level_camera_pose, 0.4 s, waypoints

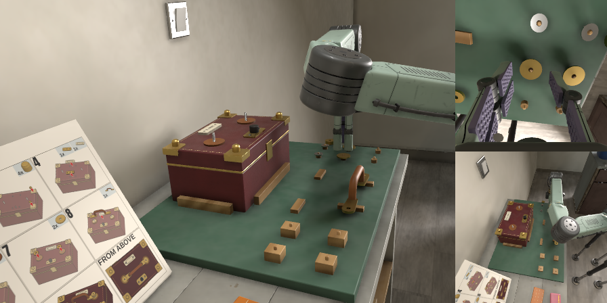R 265 351 995, 0 100 0, 31 0 95, 47. Camera 1223, -3 34 94, 100 8 0
R566588499500600500531500595047

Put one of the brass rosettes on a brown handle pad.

R566595499500600500531500595047
